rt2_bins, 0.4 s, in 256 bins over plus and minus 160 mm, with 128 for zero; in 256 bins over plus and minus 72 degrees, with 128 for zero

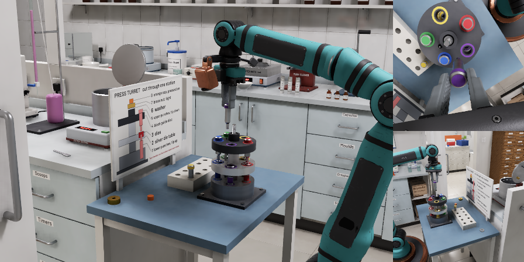R 428 24 1132, 1 0 -100, -97 23 -1, 25. Camera -548 1196 1442, 67 -70 -26, -72 -69 1

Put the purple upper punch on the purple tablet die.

0 122 130 99 128 128 128 255
